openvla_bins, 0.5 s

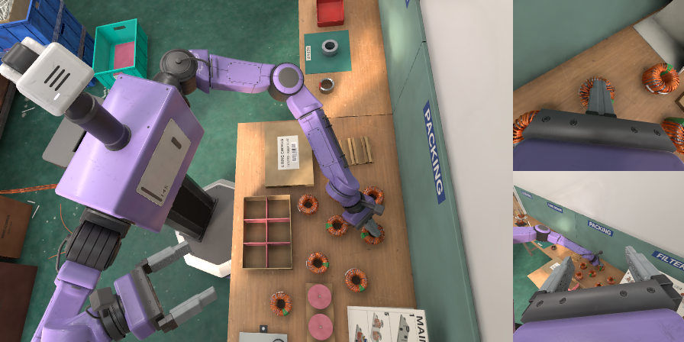R -104 171 587, 85 -42 32, 53 58 -62, 94. L 366 188 1064, 58 69 42, -72 68 -13, 0. Base. Camera 1165, -16 -34 -92

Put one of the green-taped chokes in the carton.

128 128 128 128 128 128 255 128 128 128 128 128 128 24 128 128 128
